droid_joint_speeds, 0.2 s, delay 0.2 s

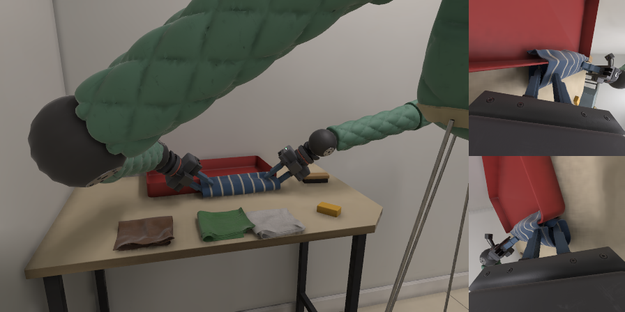R joints 35 46 -77 112 12 -36 127, 658 -70 33, 58 50 -64, -39 -52 -76, 26. L joints 44 42 -70 84 112 -54 -15, 748 134 37, -10 -78 -62, -46 -51 72, 25. Torso joints 866. Base. Camera -55 697 417, 73 -62 -28, -65 -76 0

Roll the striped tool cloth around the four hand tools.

[0.00, 0.00, 0.00, 0.01, 0.01, -0.01, 0.00, 0.85, 0.00, 0.00, 0.00, 0.01, 0.00, 0.00, 0.01, 0.86, 0.000, 0.000, 0.000, 0.00]
